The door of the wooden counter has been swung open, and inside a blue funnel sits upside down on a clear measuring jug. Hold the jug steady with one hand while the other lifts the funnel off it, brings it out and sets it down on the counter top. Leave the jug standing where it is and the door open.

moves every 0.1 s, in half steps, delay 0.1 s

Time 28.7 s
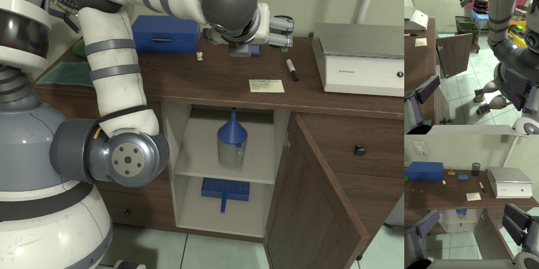C541 R520563394524556579597491478120e453538389 L411574426573554457458485410120e317561412

hold
R506512506 L512498505500502502500
R519530513 L533496516498504506500
R536558523 L562496525499508510500
R552582530502500500500e548514530 L589498531497510512500
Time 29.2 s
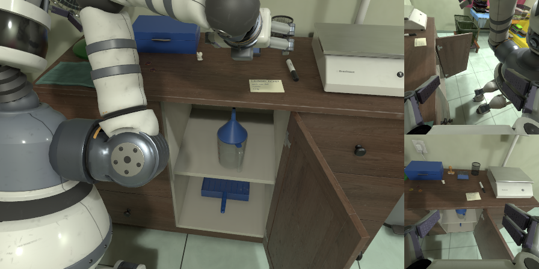C541 R522566396524556579597491478120e454538390 L415573428570555455457484411120e320560414

R557600536504500502500e565518535 L602506528497510508500
R559610538506500502500e575522535 L606518524496508504500
R553612536508498501500e582522528 L599532515496504498500
R547616533510496503500e594524521 L595546505496500494500
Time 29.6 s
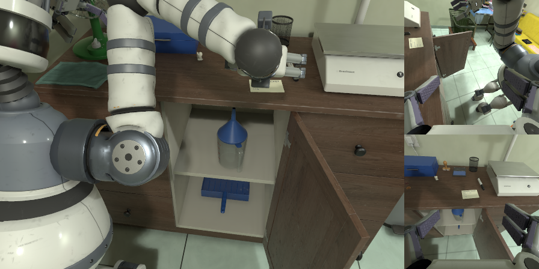C541 R532585403522554581597492478120e465541396 L433575433564558449452479415120e340557422

R540618529514494503500e607526512 L592560495497494488500
R532622526518492505500e619534503 L587576485497490482500
R520622523522490504500e626544495 L581590478496486478500
R505620518524490504500e629556486 L572598471496484474500
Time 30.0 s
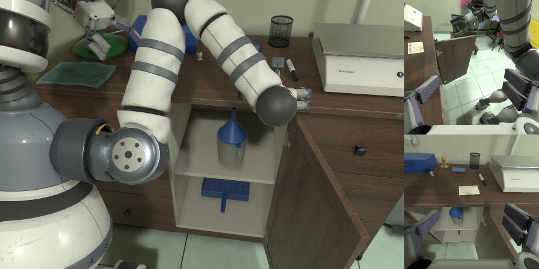C541 R539607408517546587598497483120e485546399 L450587432569552450453480414120e351561427

R495616512528492504500e631566478 L564602465498480472500
R489614509530492504500e633568456 L557608462498476470500
R480610505530492504500e630578438 L549612462498474470500
R476606504530492504500e626584414 L545614463498472470500
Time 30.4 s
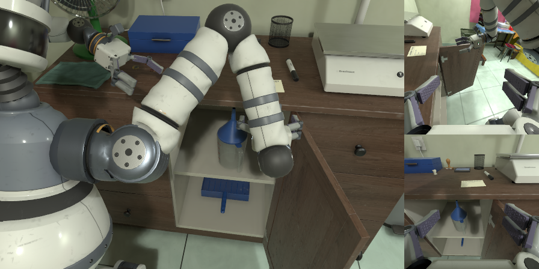C541 R539629411510529595599502489120e509558395 L462606426583538459461486409120e349573433

R472602504532494504500e615600407 L542614467500468470500
R474598504532494502500e602612390 L540614471502464472500
R474596506530494502500e583620381 L536614477502462474500
R479594510528494500500 L535614485502462476500
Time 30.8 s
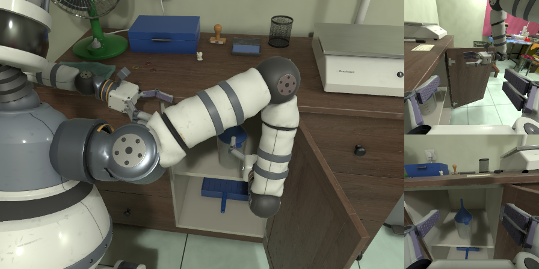C541 R534648412506508600600506494120e532576378 L471627420595521477478493403120e350597437

R485582511522496498500 L532604494502462480500
R493566511516498499500 L526590502503466486500
R501552508512500495500e493598324 L525578506503466488500
R511550507509502491500 L525580510503466490500
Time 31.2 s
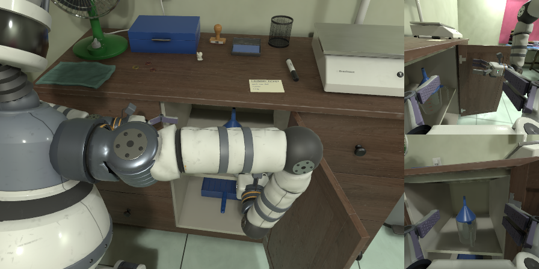C541 R531662415504492600600506497120e541599354 L477646419600510499499496400120e353628430

R515556507507506487500e442624348 L527584512503462490500
R515560509503508486500e448604428 L527588516503458490500e532622387
R517552507499508486500e466570474 L525588516503456492500e539608375
R516540503497508488500 L519574511504462494500
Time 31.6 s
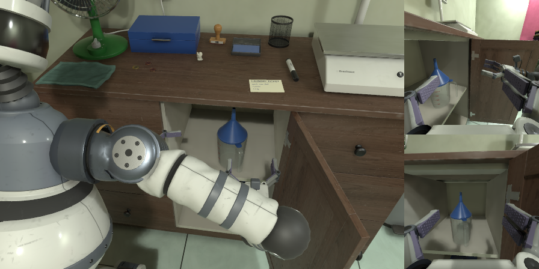C541 R533672416507486599600499492120e533620325 L482661421597503523523497403120e358651414

R514526501495506490500 L511554507502470496500
R508514499496504494500 L504532506
L500516502500492500500
hold
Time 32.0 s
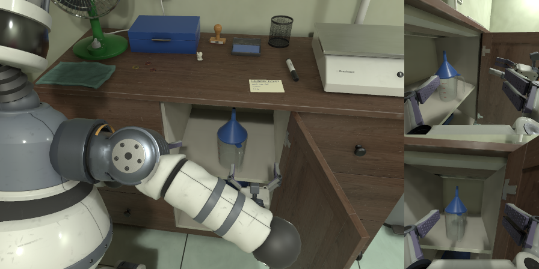C541 R536676416510487599599493489120e530627323 L484670422592500538538498408120e364663397

hold
hold
L500498502
hold
R500498502e504500502 Le498506506
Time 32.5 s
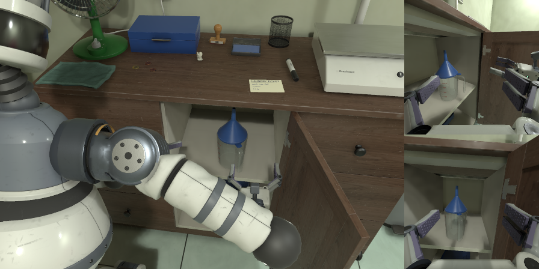C541 R536676416510487599599493489120e530626323 L484671422592500539539498408120e364663397

Re506500502
Re510498503 L500500500e497516514
Re510498505 Le499516516
R500498500e513498507 L500496500e499518520
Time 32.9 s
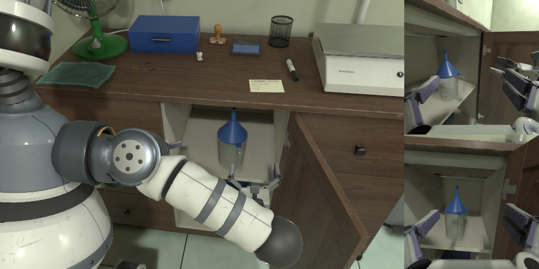C541 R536676417510487599599493489120e531626324 L484671422592500539539498408120e364664398

Re515496509 Le500520522
Re515496513 Le500522524
Re517494515 Le502524526
R500498500e517494517 Le502526528
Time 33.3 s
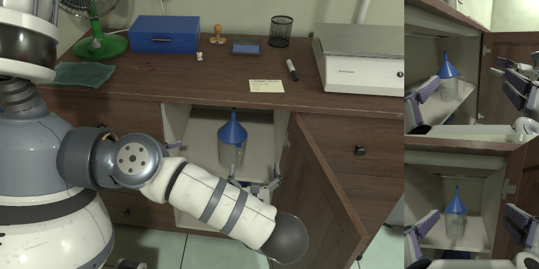C541 R536676416510488599599493489120e533625325 L484670422592501539539498408120e363668402

Re515494517 Le502528528
Re511500509 Le504528528
R500498500e502508494 Le504528528
Re494516478 Le506528528
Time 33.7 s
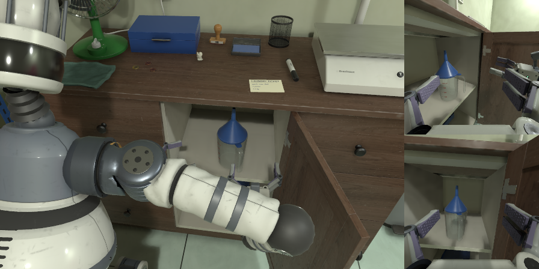C541 R536676417510488599599493489120e536623328 L484670422592501539539498408120e364673407

Re488520469 Le508528527
Re485522467 Le508530525
Re484524467 Le510530525
Re482524469 Le510530525
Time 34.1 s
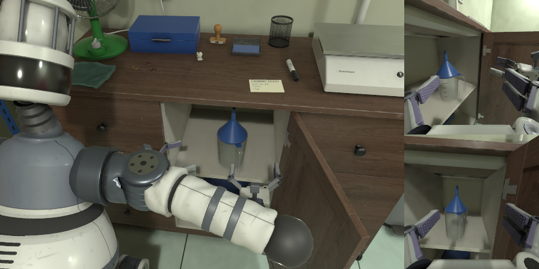C541 R536676417510488599599493489120e534626323 L484670422592501539539498408120e365679413

Re482522471 Le512530525
R500498500502500500500e482522475 Le512530523
Re482520479 Le514530523
Re482520479 Le514530523
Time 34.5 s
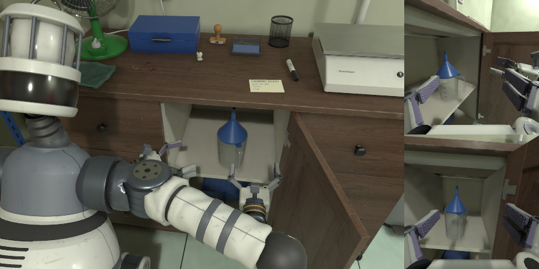C541 R536676417510488599599493489120e531630317 L484670422592501539539498408120e367684417

Re481520481 Le516532523
Re479520482 Le518532523
Re479518486 Le520532523
Re479516488 L500500500e520532523
